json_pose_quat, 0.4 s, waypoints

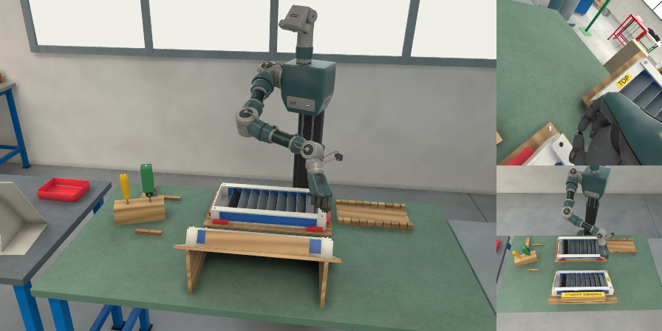R 514 292 99, 1 0 -100, 74 67 0, 0, tips 18 37 106, 18 59 107, 7 44 65, -10 42 58, -21 41 53. Base. Camera 1824 705 926, -79 -44 -43, -49 87 0
{"arm": {"position": [0.514, 0.292, 0.099], "rotation": [0.003, 0.404, 0.915, 0.001], "gripper": 0.000, "thumb": [0.018, 0.037, 0.106], "index": [0.018, 0.059, 0.107], "middle": [0.007, 0.044, 0.065], "ring": [-0.010, 0.042, 0.058], "little": [-0.021, 0.041, 0.053]}, "base": [0.000, 0.000, 0.000]}

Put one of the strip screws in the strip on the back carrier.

{"arm": {"position": [0.499, 0.289, 0.077], "rotation": [0.003, 0.404, 0.915, 0.000], "thumb": [0.018, 0.040, 0.105], "index": [0.019, 0.057, 0.106]}}
